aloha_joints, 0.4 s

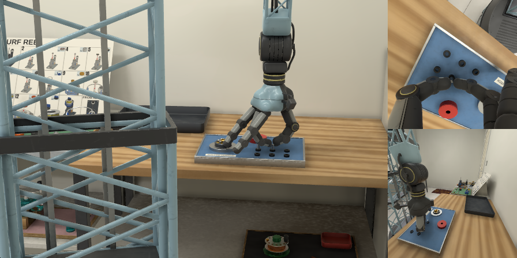R joints 69 77 12 95 -53 15 -114, 377 -524 37, 0 0 -100, -18 98 0, 4, tips 0 -15 158, 30 122 159, 0 12 160, -30 124 157. Torso joints 839. Camera -1277 19 580, 94 -18 -28, -19 -98 -1
[1.201, 1.337, 0.212, 1.657, -0.932, 0.259, -1.981, 0.03, 0.000, -0.015, 0.158, 0.030, 0.122, 0.159, 0.000, 0.012, 0.160, -0.030, 0.124, 0.157, 0.839]

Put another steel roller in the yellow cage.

[1.203, 1.330, 0.214, 1.662, -0.932, 0.261, -1.983, 0.00, 0.000, -0.013, 0.157, 0.030, 0.124, 0.157, 0.000, 0.007, 0.159, -0.030, 0.122, 0.159, 0.839]
